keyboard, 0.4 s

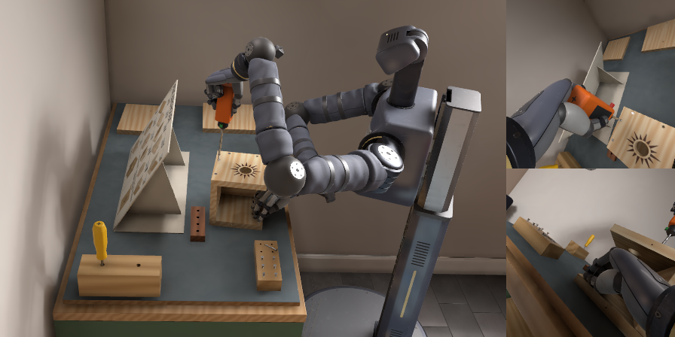R 104 1054 1341, -58 66 -48, -50 -75 -43, 0, tips 14 53 121, 22 57 126, 3 55 127, -12 50 122, -28 49 109. L -24 751 1421, -6 100 -2, 77 4 -64, 32, tips 31 -22 123, 21 -73 125, 4 -65 123, -10 -43 56, -22 -42 51. Base. Camera 1093, 4 55 83, 100 -8 0

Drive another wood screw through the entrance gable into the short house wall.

R> f1 L> f5 x14 thumb -4 0 0 middle 0 -1 1
